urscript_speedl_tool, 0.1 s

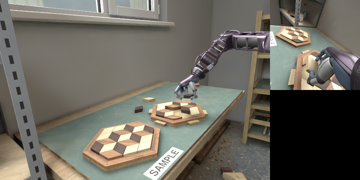R 208 258 740, -7 94 -34, -98 -1 19, 21, tips 14 15 91, 14 60 92, 5 38 53, -8 36 47, -18 35 43. Base. Camera 359, -1 26 97, 100 5 0

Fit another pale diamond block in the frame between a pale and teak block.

speedl(in_tool([-0.013, -0.010, 0.040, 0.00, 0.00, 0.00]), a=5)
rq_move(237)
set_thumb([0.000, 0.000, 0.000])
set_index([0.000, 0.000, 0.000])
set_middle([0.000, 0.000, 0.000])
set_ring([0.000, 0.000, 0.000])
set_little([0.000, 0.000, 0.000])
set_base([0.000, 0.000, 0.00])
